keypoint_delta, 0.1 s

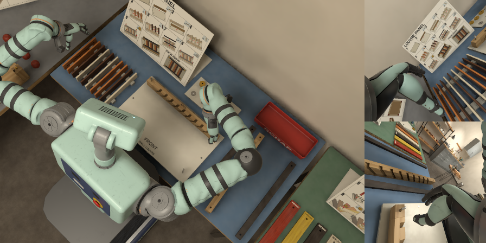R 186 1358 408, 0 100 1, 9 1 -100, 35, tips 13 15 105, 17 63 105, 3 63 105. L -350 1244 749, 0 100 0, -67 0 -74, 81, tips 13 10 103, 18 -89 104, 3 -90 105. Base. Camera 2305, 5 95 32, 100 -5 0

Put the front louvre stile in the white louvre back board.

R533500460487501495515500501t500500500i500500500m500500500 L500500500500500500500500500
